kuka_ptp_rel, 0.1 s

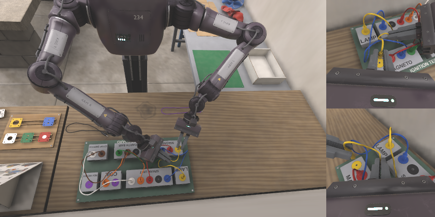R joints 79 15 -115 77 -2 -5 -91, 602 142 952, 43 73 -53, 86 -51 0, 2. L joints 86 69 -117 115 -12 -22 -89, 552 203 975, 68 -33 -66, -44 -90 0, 12. Torso joints 809. Base. Camera 769 37 1722, -49 12 -87, 9 99 9

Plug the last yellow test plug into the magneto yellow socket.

R: PTP_REL {A1 0.00, A2 -0.09, A3 0.03, A4 -0.16, A5 -0.05, A6 0.09, A7 0.04}
R: GRIP(0.0)
L: PTP_REL {A1 0.01, A2 -0.05, A3 0.01, A4 -0.07, A5 -0.03, A6 0.03, A7 0.04}
L: GRIP(0.0)
